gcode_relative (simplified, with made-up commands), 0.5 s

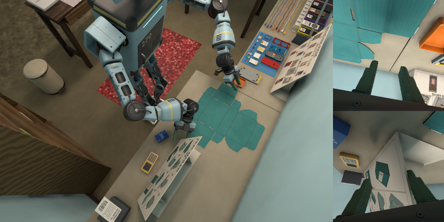R 502 -380 82, 16 -78 -60, 86 41 -30, 62. L 642 102 106, 66 -3 -75, 4 100 0, 38. Base. Camera 598 -639 1120, -23 33 -92, 86 52 -3

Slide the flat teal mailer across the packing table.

T1 G91 G1 X12.8 Y50.9 Z9.9 A1.6 B0.1 C5.5 S62.1
